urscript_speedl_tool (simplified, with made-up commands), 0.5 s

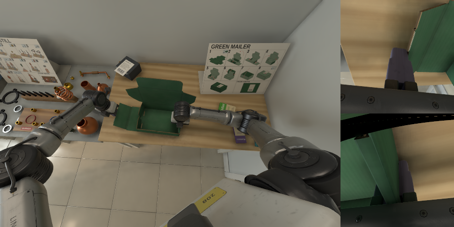R 56 705 217, 3 100 -1, 99 -3 -12, 9. L -323 678 268, 12 99 -1, 98 -12 -14, 0. Base. Head -31 69. Camera 1517, 0 93 36, 100 0 0

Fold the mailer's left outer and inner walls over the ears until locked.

right: speedl(in_tool([0.000, 0.000, 0.000, 0.00, 0.00, 0.00]), a=5)
right: rq_move(252)
left: speedl(in_tool([0.001, 0.040, -0.025, -0.03, -0.01, 0.00]), a=5)
left: rq_move(255)
set_base([0.000, 0.000, 0.000])
set_head([0.00, 0.00])
